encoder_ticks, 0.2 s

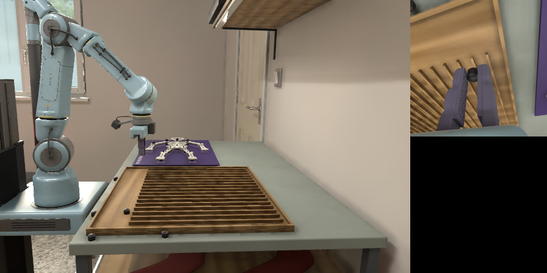R joints -11 2 -23 131 -14 56 -23, 368 -67 940, 0 -1 -100, 8 100 -1, 13. Torso joints 404. Base. Camera 495 -1087 1173, 8 98 -18, 100 -7 2
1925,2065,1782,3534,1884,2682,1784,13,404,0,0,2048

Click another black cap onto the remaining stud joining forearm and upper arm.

1868,2102,1834,3491,1899,2697,1905,0,404,0,0,2048
